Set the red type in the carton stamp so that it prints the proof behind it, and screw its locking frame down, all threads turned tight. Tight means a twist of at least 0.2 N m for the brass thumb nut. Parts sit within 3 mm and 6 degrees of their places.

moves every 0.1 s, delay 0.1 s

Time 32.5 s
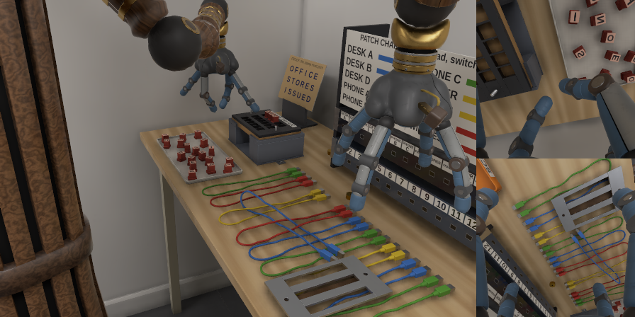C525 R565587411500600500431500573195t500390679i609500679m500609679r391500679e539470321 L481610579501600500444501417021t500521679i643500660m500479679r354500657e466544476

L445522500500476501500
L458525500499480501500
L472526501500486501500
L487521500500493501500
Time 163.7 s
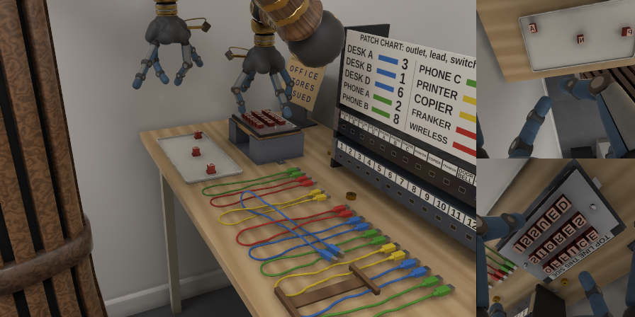C525 R519606567501600500591499541119t500431679i643500660m500569679r354500658e537539465 L451585565500600500586500450022t500521679i646500658m500479679r354500657e498478479

Rt500498501i503500497m500501501r501500501
Rt500489503i495500504m500510502r509500507
Rt500478503i482500512m500525503r521500515
Rt500471500i476500514m500533500r530500517
Rt500473498i481500510m500529498r526500514
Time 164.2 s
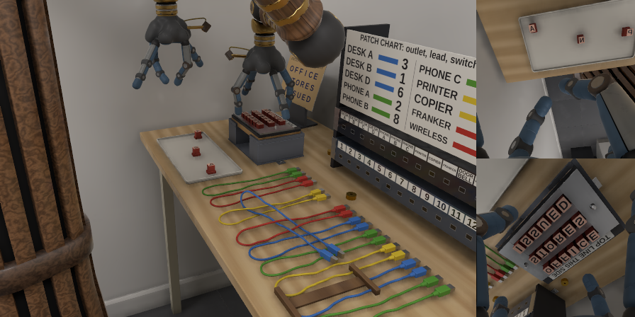C525 R519606567501600500591499541154t500413682i629500671m500587682r369500669e537539465 L451585565500600500586500450022t500521679i646500658m500479679r354500657e498478479

Rt500484498i485500505r516500507
Rt500490498m500507498
hold
Rt500499499
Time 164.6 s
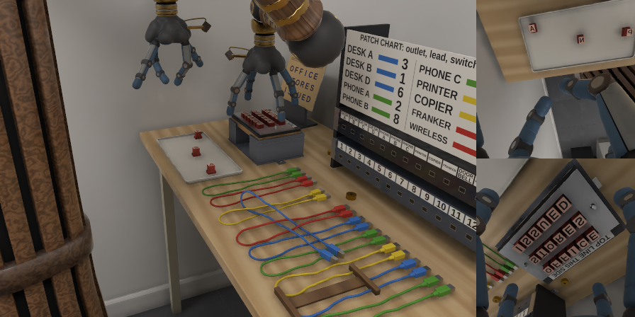C525 R519606567501600500591499541195t500389679i610500679m500609679r390500679e537539465 L451585565500600500586500450022t500521679i646500658m500479679r354500657e498478479

R498496499t500509500i495500500m500495500r505500500
R497490498t500513500i489500500m500489500r511500500
R499486491500499500500t500511500i488500500m500489500r512500500
R506489479500496501500t500508500i489500500m500489500r511500500e512501483
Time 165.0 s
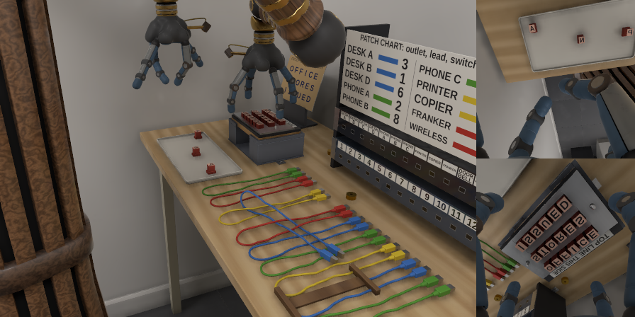C525 R519602566501600500591499541178t500401679i599500679m500599679r401500679e538539464 L451585565500600500586500450022t500521679i646500658m500479679r354500657e498478479

R512494470500493501500t500505500i489500500m500489500r511500500e515504474
R515497466500491500500t500505500i489500500m500489500r511500500e514506470
R515500464499488500500t500506500i489500500m500489500r511500500e513506468
R516501464499487500500t500507500i488500500m500489500r511500500e513504468
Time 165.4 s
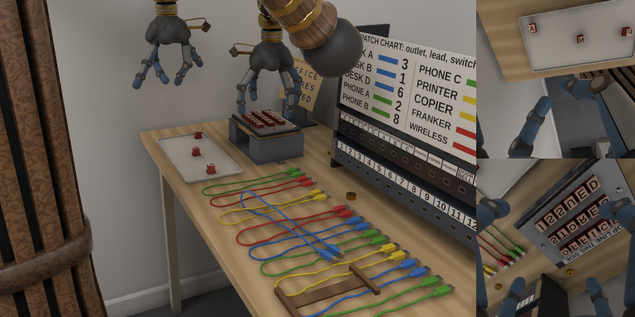C525 R524601554500600501586499551160t500408679i587500679m500587679r413500679e542541454 L451585565500600500586500450022t500521679i646500658m500479679r354500657e498478479

R516503465499487500500t500508500i488500500m500489500r511500500e512503468
R516504466499486500500t500508500i488500500m500489500r511500500e511502468
R516505466499486500500t500508500i488500500m500489500r512500500e510501468
R516505466499487499500t500509500i488500500m500489500r512500500e510500468
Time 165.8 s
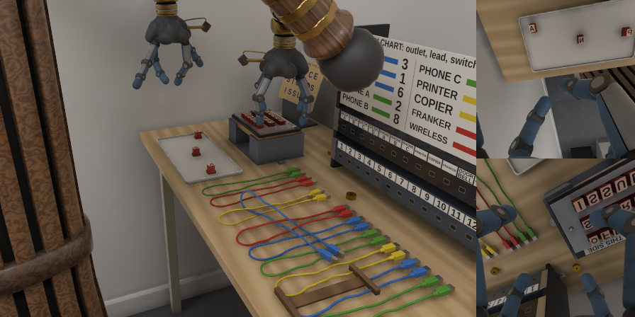C525 R531602539500600501573499568136t500418679i573500679m500574679r426500679e548544438 L451585565500600500586500450022t500521679i646500658m500479679r354500657e498478479

R517506466499487499500t500509500i488500500m500488500r512500500e509499468
R517507467499487499500t500509500i488500500m500488500r512500500e509498468
R517508467499486499500t500511500i488500500m500488500r512500500e508496468
R518509467499486499500t500512500i488500500m500487500r512500500e507495468
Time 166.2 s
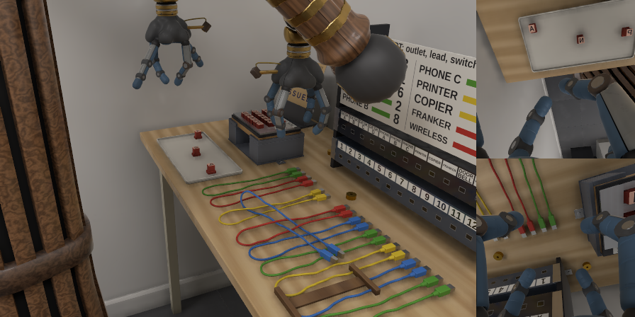C525 R539605524502600501558498582110t500430679i558500679m500560679r441500679e551544422 L451585565500600500586500450022t500521679i646500658m500479679r354500657e498478479

R519510468499487499500t500512500i488500500m500487500r513500500e507494468
R518511469500488499500t500512500i488500500m500487500r513500500e506494469
R519511469500491499500t500513500i487500500m500487500r513500500e504494469
R519512469500494499500t500513500i487500500m500487500r513500500e502495470
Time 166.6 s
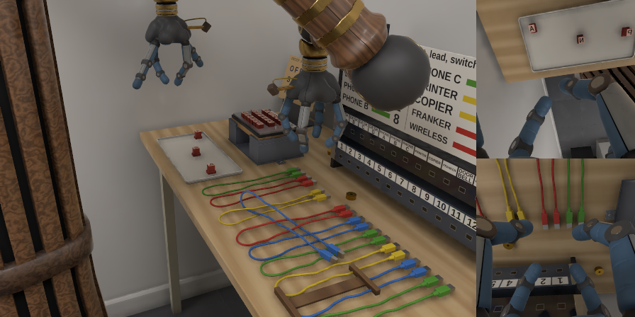C525 R548610510503600502540497591079t500446679i543500679m500544679r456500679e554542407 L451585565500600500586500450022t500521679i646500658m500479679r354500657e498478480

R519514469500496499500t500513500i494500500m500492500r506500500
R519515469t500513499i494500499m500493499r506500499
R520516470499500499500t500510499i498500499m500498499r502500499
R520517472t500506497i487500495m500487495r514500495
